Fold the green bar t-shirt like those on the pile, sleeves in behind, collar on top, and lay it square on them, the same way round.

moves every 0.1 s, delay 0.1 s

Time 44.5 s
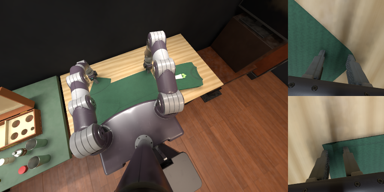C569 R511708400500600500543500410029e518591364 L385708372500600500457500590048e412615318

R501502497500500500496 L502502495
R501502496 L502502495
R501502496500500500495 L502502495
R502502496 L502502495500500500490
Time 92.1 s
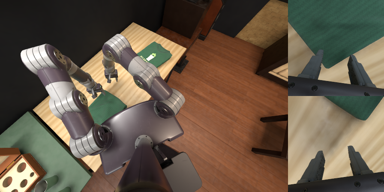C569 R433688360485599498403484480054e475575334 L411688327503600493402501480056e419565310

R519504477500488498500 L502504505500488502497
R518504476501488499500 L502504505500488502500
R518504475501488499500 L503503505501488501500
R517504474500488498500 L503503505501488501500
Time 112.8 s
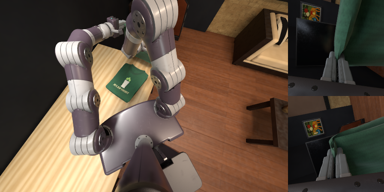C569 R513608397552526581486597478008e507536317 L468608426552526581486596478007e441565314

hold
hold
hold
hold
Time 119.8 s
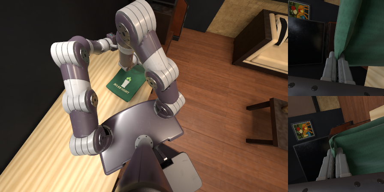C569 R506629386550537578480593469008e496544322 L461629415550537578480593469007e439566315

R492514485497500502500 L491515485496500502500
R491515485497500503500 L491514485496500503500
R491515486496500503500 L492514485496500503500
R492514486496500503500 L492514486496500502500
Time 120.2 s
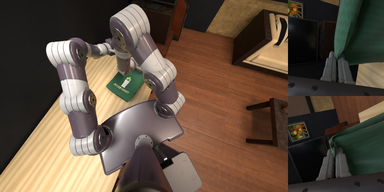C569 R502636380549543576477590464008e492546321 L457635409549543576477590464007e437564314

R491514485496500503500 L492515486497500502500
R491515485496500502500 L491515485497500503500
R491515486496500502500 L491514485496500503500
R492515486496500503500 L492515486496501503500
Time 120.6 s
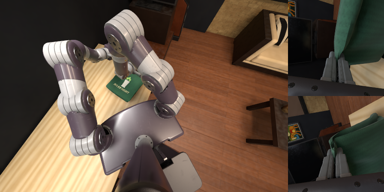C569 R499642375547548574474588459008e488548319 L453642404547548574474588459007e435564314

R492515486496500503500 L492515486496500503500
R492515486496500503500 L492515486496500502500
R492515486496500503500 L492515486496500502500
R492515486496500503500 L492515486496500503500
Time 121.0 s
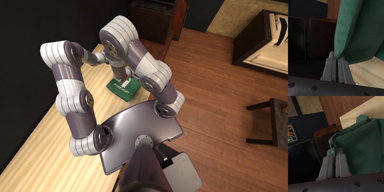C569 R495649369545554571471584455008e484551318 L450649398546554571471584454007e433564314

R492515486496500503500 L492515485496500503500
R492515485496500503500 L492515485496500503500
R492515485495500503500 L492515486496500503500
R492515486495500503500 L492515486496500503500
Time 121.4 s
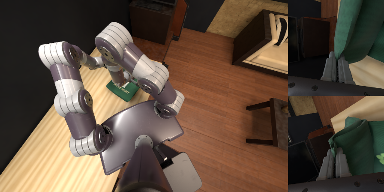C569 R491656363543559568468580450008e480554316 L446656392543560568468580450007e431565314

R491515486496500503500 L492515485496500503500
R491515486496500503500 L491514486496500503500
R492515486496500503500 L491514486496500503500
R493515486496500502500 L492515485496500502500
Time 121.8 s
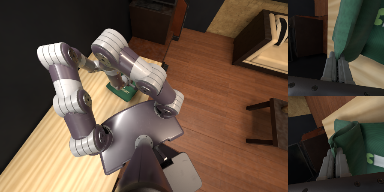C569 R487663358541565564465576445008e476557314 L442663387541565564465576445007e429566314

R492515485497500502500 L493516485497500502500
R492515485497500502500 L492515486497500502500
R492516486497500502500 L492514486497500502500
R492515486497500502500 L493515486497500502500
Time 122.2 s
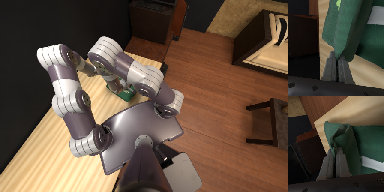C569 R484669352540568561463573442008e472561312 L439669381539569561463572442007e426568314

R492515486498500502500 L493515486
R492515486498500502500 L492515486498500501500
R492516486497500502500 L492515486498500502500
R492515486 L492515486498500502500
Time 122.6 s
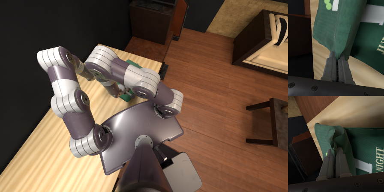C569 R480676346538571559461570440008e467566308 L435676375538571559462570440007e423571315

R492515486498500502500 L492515486498500502500
R493515486498500502500 L492515486497500502500
R493515486498500502500 L492515486
R493515486497500501500 L493515486498500501500
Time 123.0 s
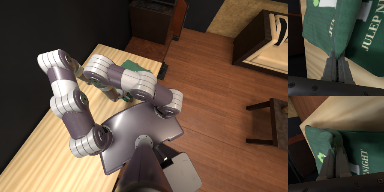C569 R477683340537573557460568439008e463572305 L431683369536574557460567438007e419575315

R492515486497500502500 L493515486498500501500
R492515486 L492514486498500502500
R492514486498500502500 L492514486498500502500
R493512487 L493512487498500502500
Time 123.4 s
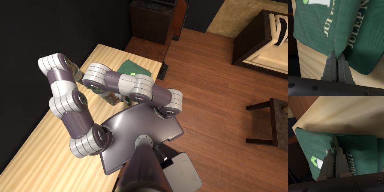C569 R473690334536575555459566437008e460577301 L428690364535576555459565436007e416579315

R494510489498500501500 L494510489498500501500
R496508492497500501500 L496507492498500501500
R498505495 L498505494
R499502497499500502500
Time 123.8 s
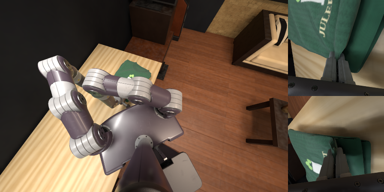C569 R470694331535577553458564435008e458581298 L425694360535577553458564435007e413582314

L500501498499500501500
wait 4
R501500499
hold
hold
hold
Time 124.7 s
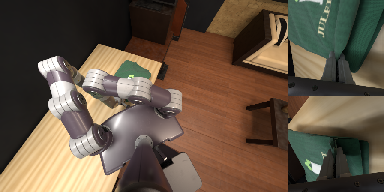C569 R470695330534577554458563435008e458581297 L425695359534577553458563435007e412583314

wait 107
R500500499499500500500 L501501498
R500501498 L500501496
R499501497 L499501495499499501500
R499501496499499501500 L498501495
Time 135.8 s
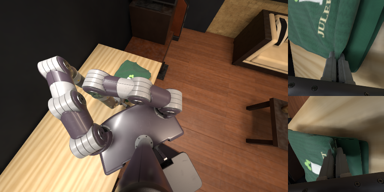C569 R470695330534577553458564435008e458581297 L424695359534577553458563435008e412583314

R499501496 L498501494498499501500
R498501496 L498502493
R498501496499499501500 L497502493
R498501496 L497502493499499501500
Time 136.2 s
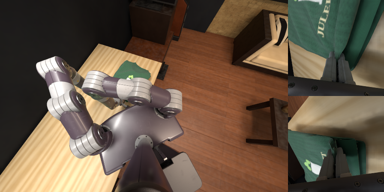C569 R469695329534577554459563435008e457582296 L423695357533578553459563434008e411582313

R498502495498499501500 L497502493498499501500
R498502495 L497502494498499501500
R498502496 L498502494
R498502497 L498502494498499501500
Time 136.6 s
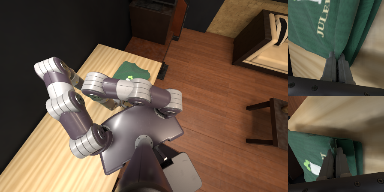C569 R468695327533578554460563434008e457582295 L422695355533578554459563434008e409582313

R498502497498499502500 L498502495
R498502496 L498502495
hold
hold
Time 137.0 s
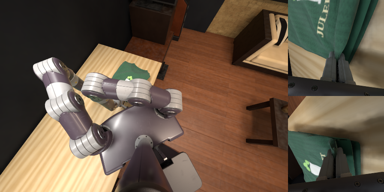C569 R467696326532578554460562433008e457582294 L421695354532578554460563433008e408582312

hold
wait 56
R498500500 L499501498
R498499500 L499499499
R497499500 L498499499
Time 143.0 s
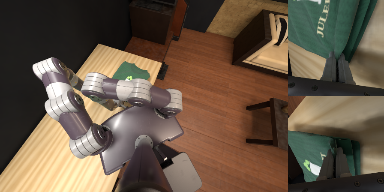C569 R467695327532578553460562433008e457581294 L421695354532578553460562433008e408582312

R497499500 L498500500
R497500501 L498500500
R498500501500500501512 L498500500500499500512
R498498500 L498498500
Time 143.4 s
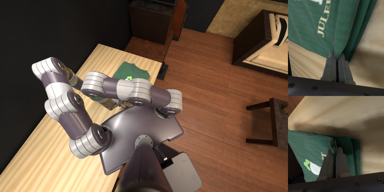C569 R466695327532579553460562433008e457581295 L420695354532578553460562433007e408582312

R499496500500500500515 L499497500499500501518
R500495499 L500494499
R500495497500500501512 L501494497500500501512
R499495496499500501500 L499495496499500501500
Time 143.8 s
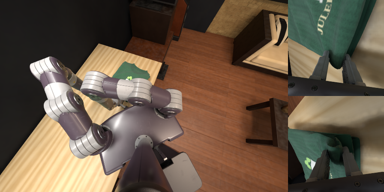C569 R466693327532579553460562433043e458580294 L420694354532579553460562432043e408580311

R499496495498500501508 L498495496498500501508
R497497494497500502500 L497496494497500501500
R496497492496500502500 L497497492497500502500
R496497491495500503500 L496498491496500503500
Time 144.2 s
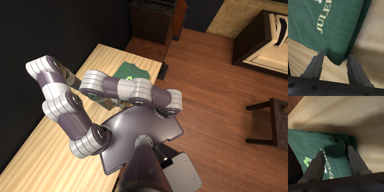C569 R464692325530581550458559431052e459577294 L418692351530581550459559430052e408578310

R495498490495500504504 L495498490494500504504
R494498490494500504500 L494497489493500505500
R494497489492500504500 L494497489492500505500
R494496488491500505500 L494495489492500505500
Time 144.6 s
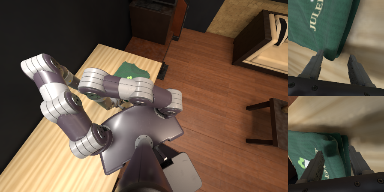C569 R462691320526586543455550426056e460574293 L415691347525587543455550426056e409574309

R494493488492500505506 L494493489492500505506
R495489489491500506500 L495489489491500505500
R495485491490500506506 L496486490490500506506
R497483494490500506500 L498483493490500506500
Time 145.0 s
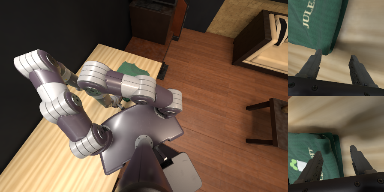C569 R459688315518593531452536420068e463567295 L413688343519593531452537420068e411568308

R499482497490500506506 L499482497490500506506
R502483499490500506500 L501482500490500506500
R502485501491500505500 L502484501491500506500
R502490501494500503500 L501490500494500504500
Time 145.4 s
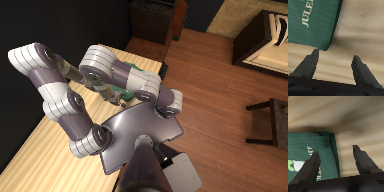C569 R458681314511598519450521416074e470558300 L412681342512598519450522416074e417561306

L501496500498500502500
R501500499500500500500
hold
hold
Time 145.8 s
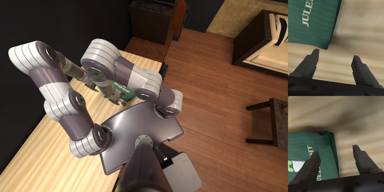C569 R458679314508599513449516415074e472555302 L412679342508599514449516415074e420559306

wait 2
R502499501
R503499501 L502500500
R502500500
hold
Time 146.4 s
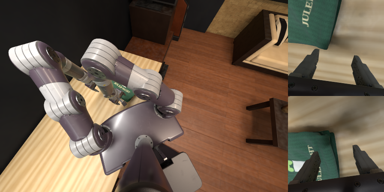C569 R458679315508599513449516415074e472555302 L412679342508599514449516415074e420559307

hold
hold
R508498505500499501500 L500498498
R514497511500498503503 L499497496499501500503
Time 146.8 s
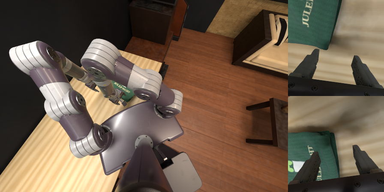C569 R458679315508599513449516415074e472555302 L412679342508599514449516415074e420559307

R519497514501497504500 L498497495499501501500
R521498515501497504500 L497497494499501501500
R523498516500497504500 L496496493499501501500
R524498518500496504500 L496496493499501501500
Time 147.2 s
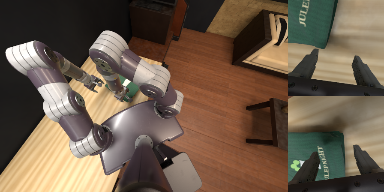C569 R466678321502599514452513413077e478553307 L410678340508599512448514416077e419558305

R526499520501496504500 L496496493499501501500
R528500521501496504503 L496496492499502501503
R530500521501495504500 L495495492499502501500
R531500522501495505504 L495495492499502501505
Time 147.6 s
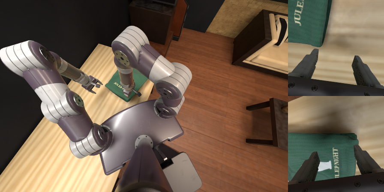C569 R477678330494599514457510410080e492553312 L408676337507599511446513417080e418557304

R532501523501495505500 L494496491498501501500
R533502523501495505500 L494496490498501501500
R533502524501495505500 L494495491499502501500
R533502525501495505503 L494495491499502501503
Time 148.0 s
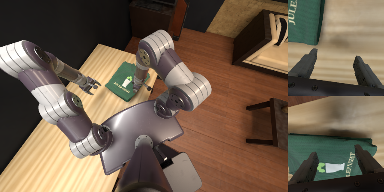C569 R489679340484598513463506407082e511556313 L405675333506599508444510418082e417555302

R533503525501495505500e526510508 L494495491498502502500
R533504525501495505500e523508516 L494495491498502502500
R533504525501495505500e522507521 L493495491499502501500
R533504525501495505503e522508522 L493495491499502501503
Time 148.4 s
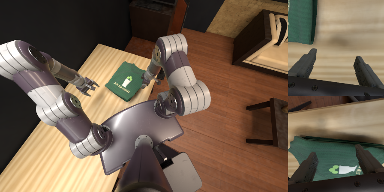C569 R503680352474596512469504405085e523560317 L402673330504600506441507420085e416553300

R533505524501495505500e523511520 L494495490498502501500e499498498
R532505523501495505500e523512520 L494496491498502501500
R531505523501495505500e523512521 L494496491
R530506523500495505503e523515519 L494496491499501501503e499499497
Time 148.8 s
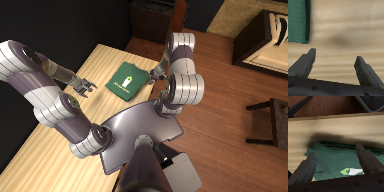C569 R515682361466594511475502403088e534565326 L400671326503600504439505421088e415552297

R529506522500496504500e522515518 L494495492498502501500
R527506520501496504500 L494495492498502501500
R525506519501496504500 L495496492499501501500
R524506518501496504500 L495497492499501501500
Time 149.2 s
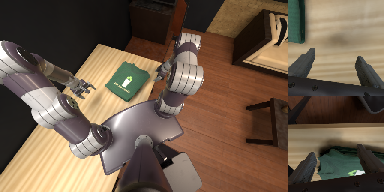C569 R528685371457590508483501401091e543571333 L397669323502600502437502423091e414550295

R522506517501497504500 L496497493499502501500
R520506515501497503503 L496497494499502501503
R518506513500498502500 L496497494
R515505510500498502500 L496497495
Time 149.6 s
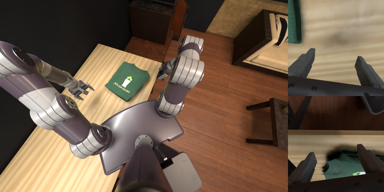C569 R537688379452588506488500401094e551579339 L395668320500600501435501424091e413549293

R509502506
L499499498
hold
hold
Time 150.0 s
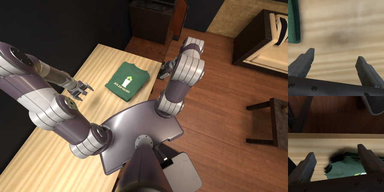C569 R541689381450587505490500401094e554583341 L394668319500600500435500424094e413549292

hold
L500499499
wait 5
R498499499 L498500498
hold
